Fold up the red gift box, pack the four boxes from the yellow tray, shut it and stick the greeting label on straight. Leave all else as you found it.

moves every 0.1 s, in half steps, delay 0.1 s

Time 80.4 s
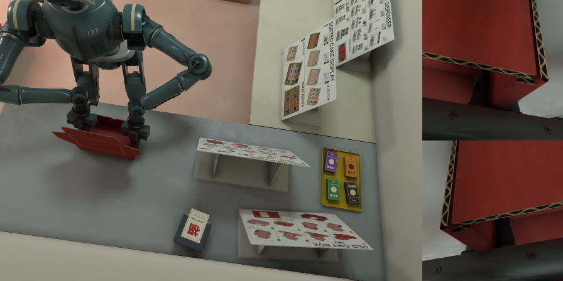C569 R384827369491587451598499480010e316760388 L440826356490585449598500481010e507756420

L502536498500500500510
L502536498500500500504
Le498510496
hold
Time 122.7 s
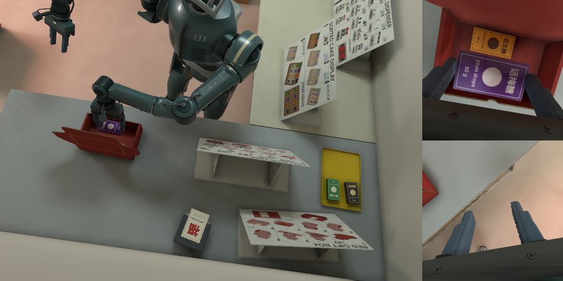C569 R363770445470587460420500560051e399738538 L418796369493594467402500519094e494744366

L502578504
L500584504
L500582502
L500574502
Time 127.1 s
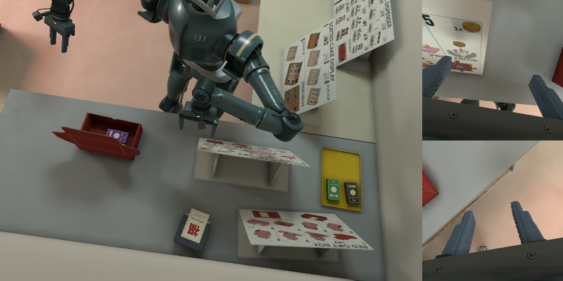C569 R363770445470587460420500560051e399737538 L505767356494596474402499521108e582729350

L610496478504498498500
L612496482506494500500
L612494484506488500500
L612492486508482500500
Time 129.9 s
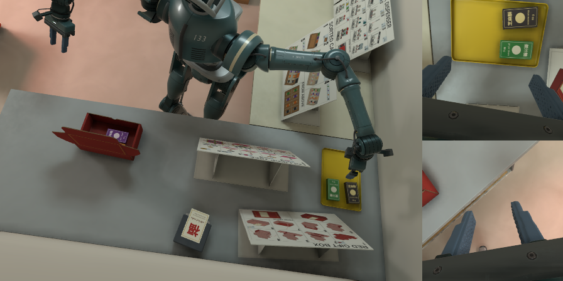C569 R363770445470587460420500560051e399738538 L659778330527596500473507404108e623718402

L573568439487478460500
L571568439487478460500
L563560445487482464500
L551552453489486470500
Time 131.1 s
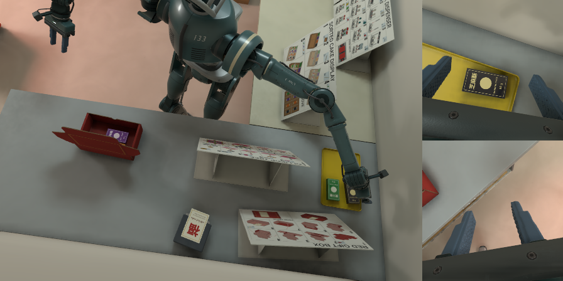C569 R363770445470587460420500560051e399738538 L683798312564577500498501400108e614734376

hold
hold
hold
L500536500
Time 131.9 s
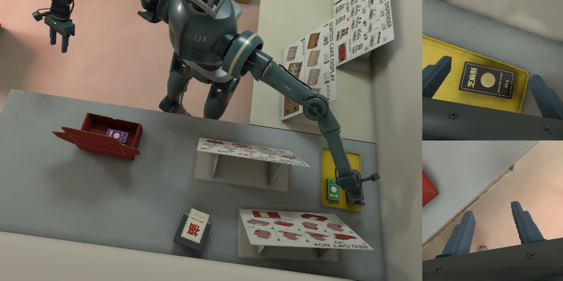C569 R364770445470587460420500560051e399738538 L682813312564577499498501400108e611739372

L500560502
L500538500
L498520500
L500506500
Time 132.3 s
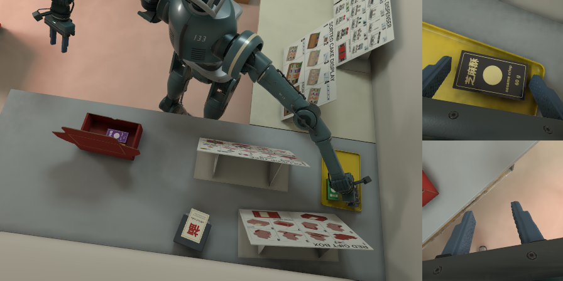C569 R364770445470587460420500560051e399738538 L682824312564577499498500400108e606749368

hold
hold
L500500500500500500472
hold
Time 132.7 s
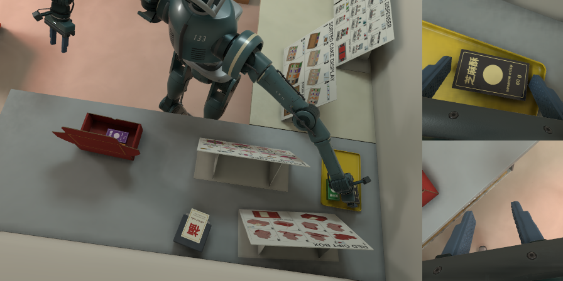C569 R363770445470587460420500560051e399737538 L682824312564577499498501400107e606750367

hold
hold
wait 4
L502498502
hold
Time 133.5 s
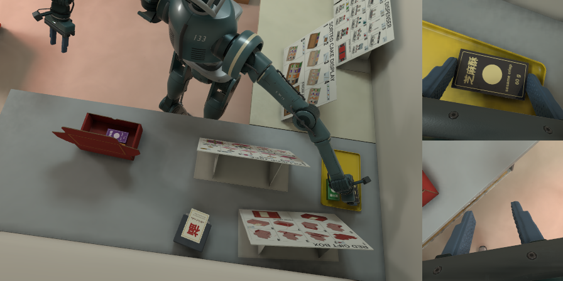C569 R363770445470587460420500560051e399738538 L682824312564577499498500400094e606750367

hold
hold
L500464500
L500428500
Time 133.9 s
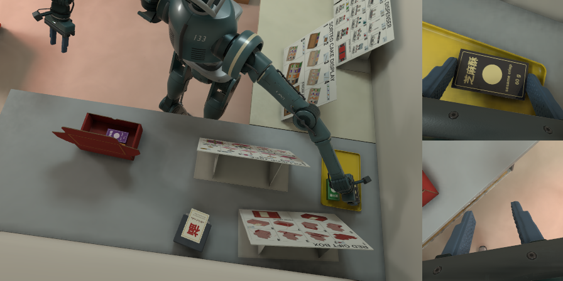C569 R363770445470587460420500560051e399737538 L682824313564577499498500400094e606750367

L498402508500502504500
L490402518502508508500
L483406538504516516500e552414587
L473414557506524524500e550420603
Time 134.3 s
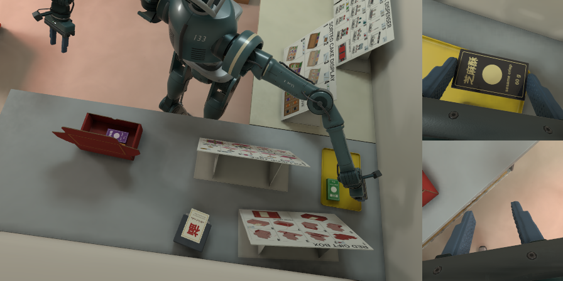C569 R363770445470587460420500560051e399737538 L681805315561579498494502400094e614735376

L467422571509528530500e540430609
L463424575511532532500e528442605
L461426575511532534500
L461426575511532534500
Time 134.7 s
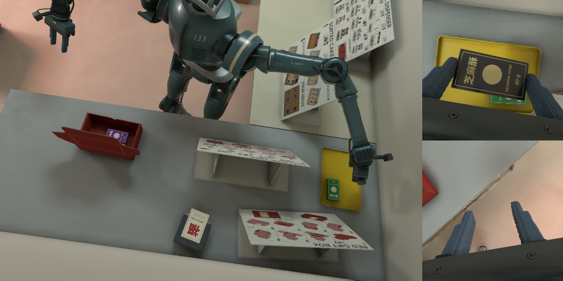C569 R364770445470587460420500560051e399738538 L674788329543590492473504404094e622720398

L455432573511532532500
L447440567511532528500
L437448557510530524500
L429458547508528522500e497486554
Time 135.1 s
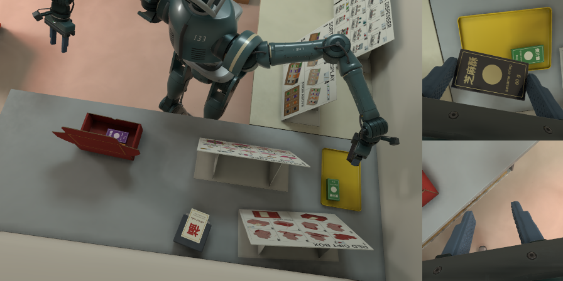C569 R364770445470587460420500560051e399738538 L664775344523597491452503412094e623713416

L417470538508528518500e495490548
L407480530508526514500e493488542
L396490520506526508500e493488532
L388496514504524506500
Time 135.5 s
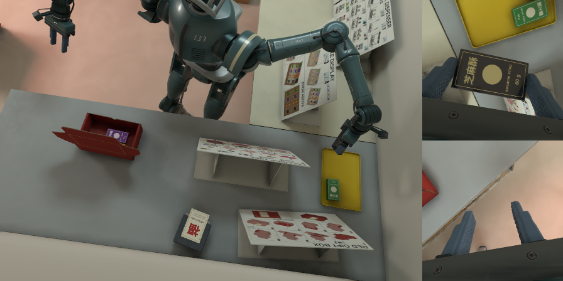C569 R364770445470587460420500560051e399738538 L647769351511599493436502423094e622710426

L384504510504524506500
L382504508504524506500
L382506508506524504500e504510502
L382504508504524504500e512528494
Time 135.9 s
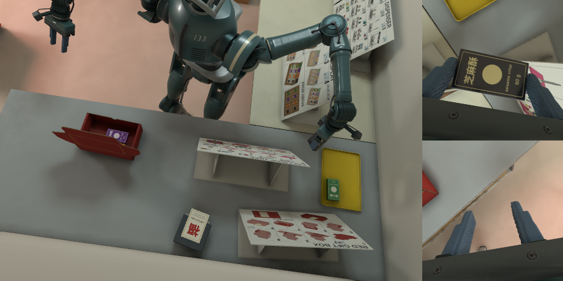C569 R363770445470587460420500560051e399738538 L624769353507600494424502436094e620707431

L384504508504524504500
L384504508504524504500
L382506508504524504500
L382504508504524504500
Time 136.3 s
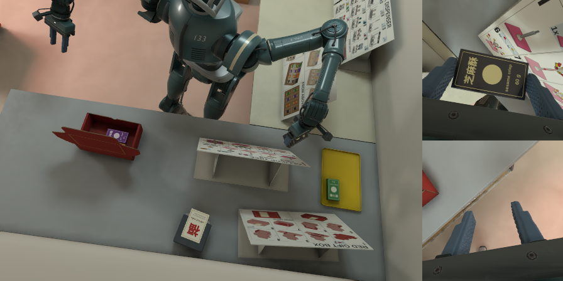C569 R364770445470587460420500560051e399738538 L600770355505600496414503450094e622710428

L384504510504524506500e503508442
L384504510504524506500e503512430
L384504508504524504500e500514416
L384506510504522504500e494518402
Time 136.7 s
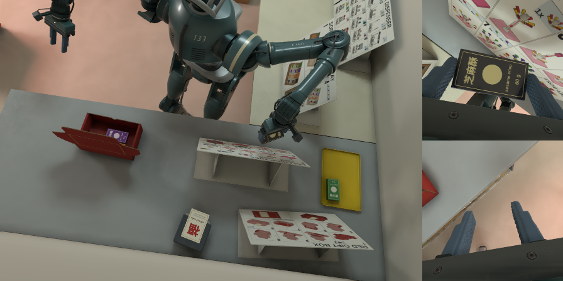C569 R364770445470587460420500560051e399738538 L579771356503600498407501463094e623710417

L384506510504520504500
L388506510504518504500
L396506512502514502500
L404506512502510502500
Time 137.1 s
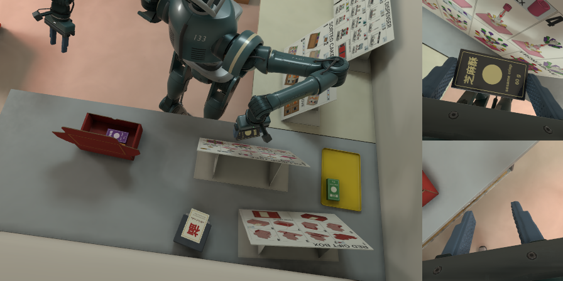C569 R363770445470587460420500560051e399737538 L552772359501600500402501479094e620716395

L410504512500508502500
L416506510
L418508510500502502500e398628392
L408508514e386584408
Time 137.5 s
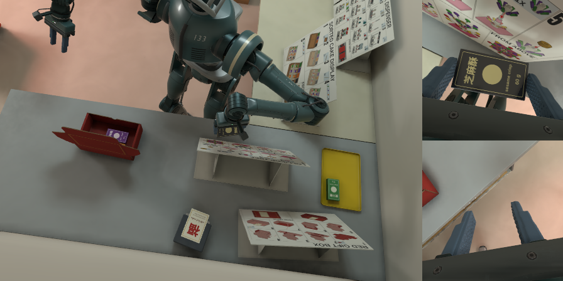C569 R364770445470587460420500560051e399737538 L534773361500600501401500483094e608738368

L396506518500502500500e374544416
L388508518e373516431
L386508518e377494444
L386508518500502502500e389478456
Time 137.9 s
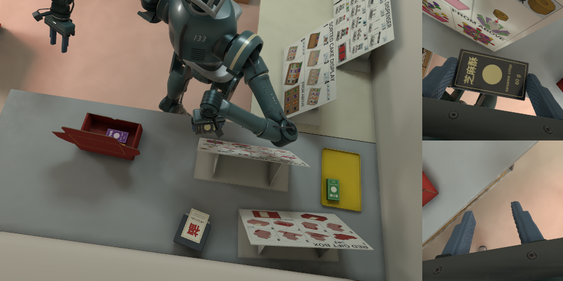C569 R363770445470587460420500560051e399738538 L513775364501600501401501484094e583750350

L388510520e391466468
L388508518e396452478
L386508518500500502500e396448486
L388510518e398452494
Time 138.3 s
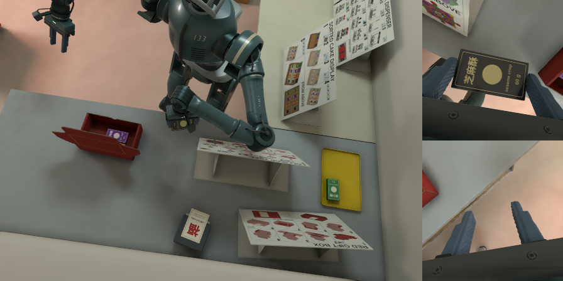C569 R363770445470587460420500560051e399737538 L489776368501600500401501484094e559743343

L386510518498500502500e394470504
L386512514494502504500e394486512
L388518510490506504500e394498520
L390522504482510502500e397496528
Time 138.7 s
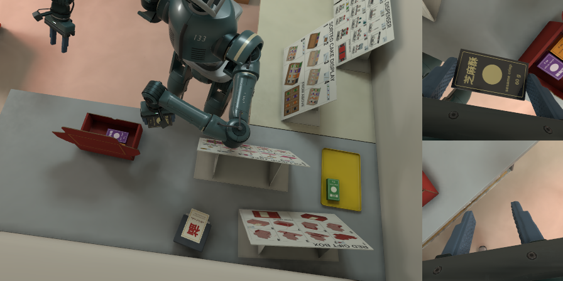C569 R363770445470587460420500560051e399737538 L466779371501600497401500485094e537737343

L390528500474514503500e397494536
L390534494466518503500
L392538488458522505500
L394542482452524505500
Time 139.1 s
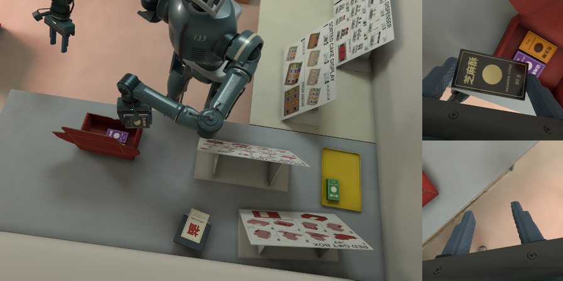C569 R363770445470587460420500560051e399737538 L444785370500597476400498496094e515735350

L394542480448526503500
L400540482450526503500
L410536484456524503500
L440524489470518503500
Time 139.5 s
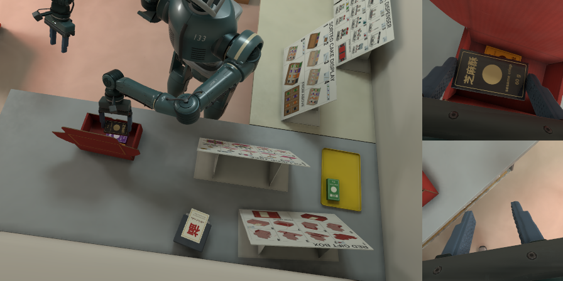C569 R363770445470587460420500560051e399737538 L423793366492582444401499513094e496735364

L474512495
hold
hold
hold
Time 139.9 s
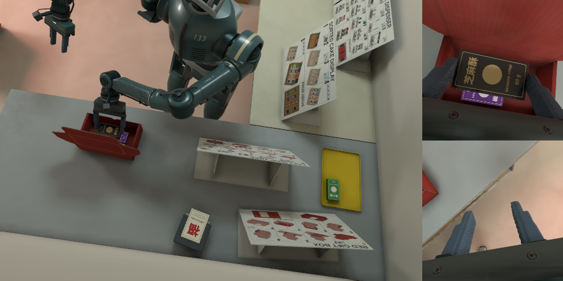C569 R364770445470587460420500560051e399737538 L417795365488577437402500519094e491737369

hold
L496530482
L491562466
L493588466
L496592480
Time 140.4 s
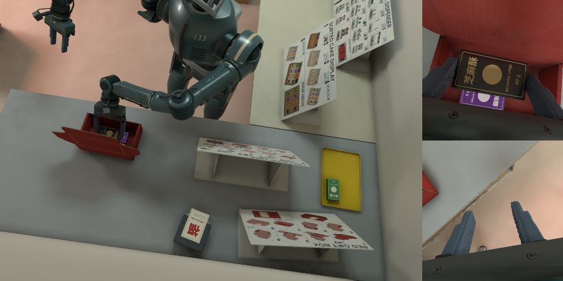C569 R364770445470587460420500560051e399737538 L417801361488577437402500519094e491740369

L500578492
L500558498500500500514
L500530500
hold
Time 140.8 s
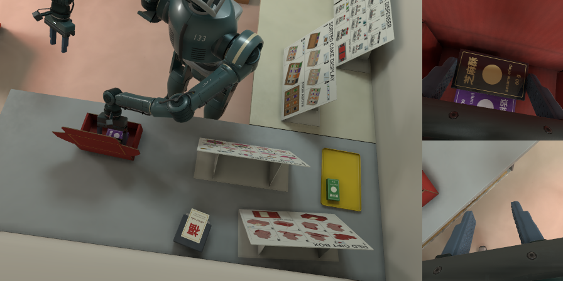C569 R363770445470587460420500560051e399737538 L416817358488577437402500519097e490750372

L500500500
hold
hold
L500504500
L500506500500500500472
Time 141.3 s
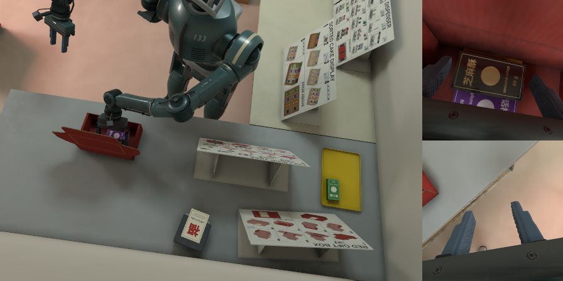C569 R363770445470587460420500560051e399737538 L416818358488577437402500519108e490750372

hold
hold
hold
hold
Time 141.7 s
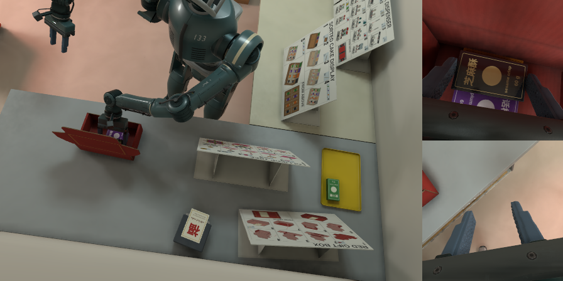C569 R363770445470587460420500560051e399737538 L416819358488577437402500519094e490751372

L500496494
L498496486
L496498482
L496502482500500500514
hold
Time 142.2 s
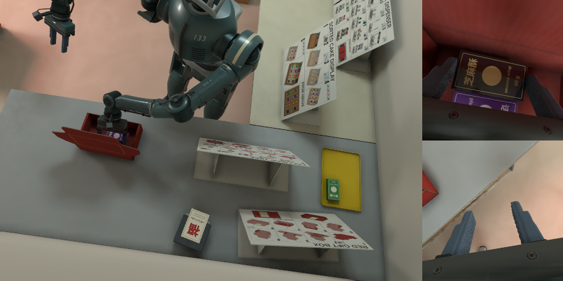C569 R363770445470587460420500560051e399737538 L416819356488577437402500519094e490751372

L500500496
hold
hold
hold
L500464506
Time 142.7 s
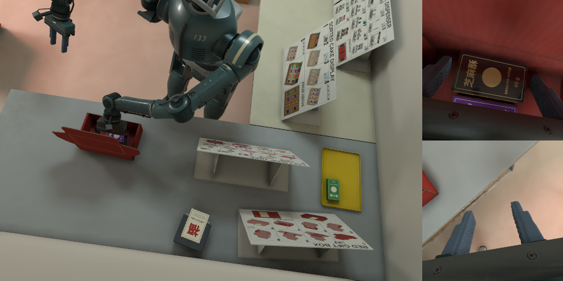C569 R363770445470587460420500560051e399737538 L415819355488577437402500519108e490751372

L502428514
L509406528
L521408540504498500500
L547424537512492500500
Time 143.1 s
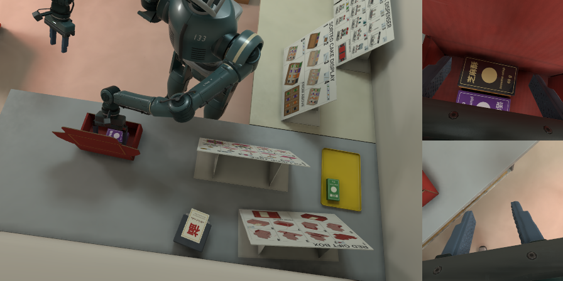C569 R363770445470587460420500560051e399737538 L416807358488577437402500519108e491744369

L575444529520488498500
Re500502500 L598460518526484497500e563470441
L610466514528482497500
L614468512530480497500
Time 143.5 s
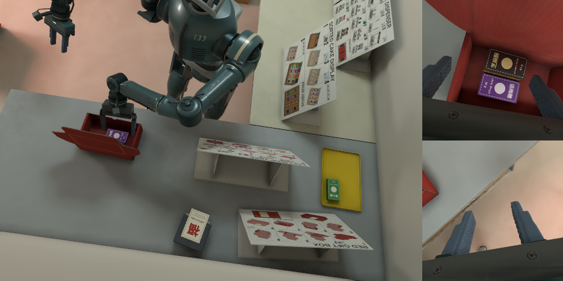C569 R363770445470587460420500560051e399737538 L430794364492584446401498512108e500736360

L614470512530480495500
L614470510528480495500
L614472506526482497500
L614472502524484498500e603492464
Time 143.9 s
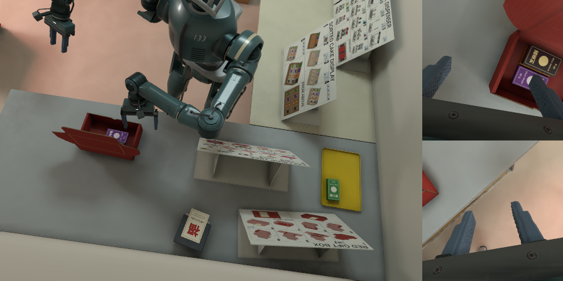C569 R363770445470587460420500560051e399737538 L453787367499593464400498498108e518734349

L614474496520486498500e611472472
L614476492516488498500e614468482
L612478490514490500500
L614480486512492500500
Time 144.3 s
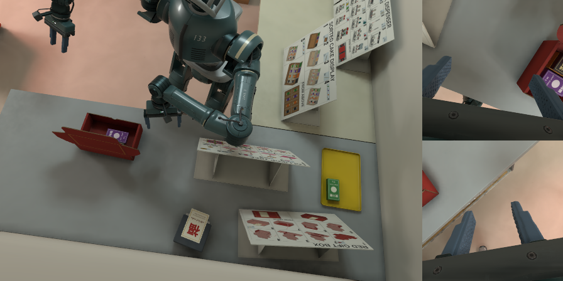C569 R363770445470587460420500560051e399738538 L476781367502597477401499489108e541729343

L614480480508492500500
L614480478506492498500
L614480480508492498500
L614482480508492500500
